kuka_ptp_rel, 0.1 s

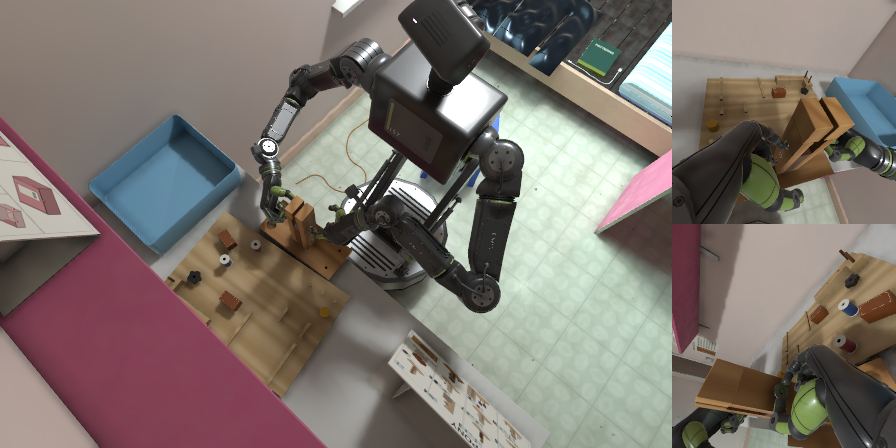R joints -1 43 -12 110 110 -37 35, 429 -134 153, -4 100 3, 96 5 -27, 12, tips 17 24 107, 18 58 108, 6 44 67, -10 41 60, -21 40 54. L joints 60 33 -72 130 39 -72 117, 380 -52 173, -11 -72 -68, -97 -8 24, 43, tips 15 -7 124, 15 -87 125, 6 -43 74, -10 -40 66, -22 -39 60. Torso joints 402. Base. Camera 681 259 1261, -27 -24 -93, -67 74 1

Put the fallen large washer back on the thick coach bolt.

R: PTP_REL {A1 -0.02, A2 -0.01, A3 -0.22, A4 0.24, A5 -0.28, A6 0.28, A7 0.23}
R: GRIP(9.1)
L: GRIP(42.3)
